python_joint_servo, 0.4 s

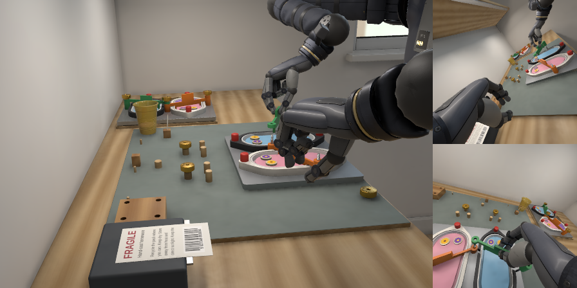R joints 92 32 -103 133 43 -93 134, 449 -60 110, 15 25 -96, 92 -40 4, 0, tips 15 40 124, 23 55 125, 6 54 125, -10 42 56, -22 42 51. L joints 82 80 -90 87 150 -56 -80, 520 370 145, 19 -36 -91, -43 81 -41, 18, tips 14 -30 124, 24 -63 125, 6 -63 125, -10 -40 66, -21 -39 59. Torso joints 636. Base. Camera 682 869 360, -8 -94 -33, -99 10 -3
right.servo_j([1.614, 0.557, -1.801, 2.326, 0.744, -1.615, 2.331])
right.gripper.move(0.000)
right.move_thumb(0.015, 0.040, 0.124)
right.move_index(0.023, 0.055, 0.125)
right.move_middle(0.006, 0.054, 0.125)
right.move_ring(-0.010, 0.042, 0.056)
right.move_little(-0.022, 0.042, 0.051)
left.servo_j([1.423, 1.402, -1.570, 1.515, 2.617, -0.977, -1.401])
left.gripper.move(0.018)
left.move_thumb(0.014, -0.030, 0.124)
left.move_index(0.024, -0.063, 0.125)
left.move_middle(0.006, -0.063, 0.125)
left.move_ring(-0.010, -0.040, 0.066)
left.move_little(-0.021, -0.039, 0.059)
torso.move(0.636)
base.move(0.000, 0.000, 0.000)

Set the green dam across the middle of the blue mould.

right.servo_j([1.599, 0.554, -1.811, 2.320, 0.723, -1.611, 2.335])
right.move_thumb(0.017, 0.059, 0.116)
right.move_index(0.021, 0.044, 0.121)
right.move_middle(0.006, 0.045, 0.120)
right.move_little(-0.021, 0.041, 0.051)
left.gripper.move(0.017)
left.move_middle(0.005, -0.063, 0.125)
